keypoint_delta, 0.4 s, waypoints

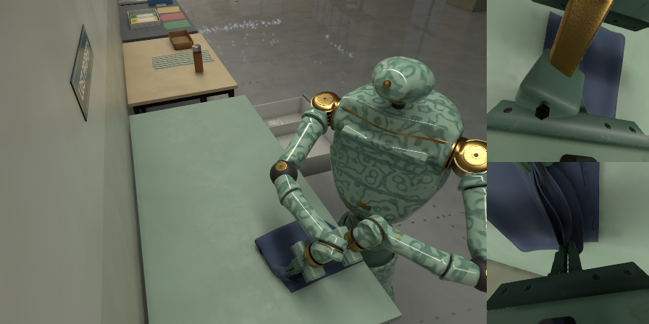R 120 927 596, -45 87 21, 34 38 -86, 4. L 231 928 643, -59 80 13, -34 -39 86, 7. Base. Camera 1791, -2 63 78, 100 3 0

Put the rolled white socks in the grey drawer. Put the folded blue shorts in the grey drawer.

R502513496501501497498498504 L501514496502501497499497505 B500500500
